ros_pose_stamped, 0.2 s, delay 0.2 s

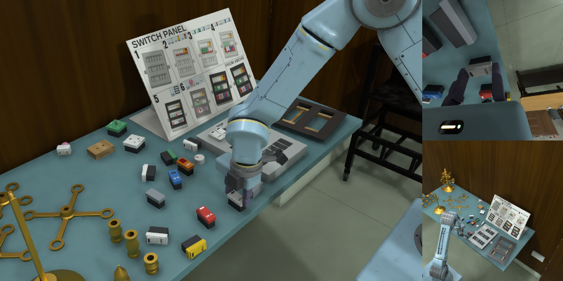R 454 216 855, -1 0 -100, -100 8 1, 43. Camera 52 750 1475, 57 -60 -57, -73 -69 0
pose: {position: {x: 0.4536, y: 0.2159, z: 0.8554}, orientation: {x: 0.676, y: -0.736, z: -0.001, w: 0.003}}
gripper: {position: 0.0434}

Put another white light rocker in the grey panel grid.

pose: {position: {x: 0.4653, y: 0.2051, z: 0.8827}, orientation: {x: 0.677, y: -0.736, z: -0.001, w: 0.002}}
gripper: {position: 0.0327}
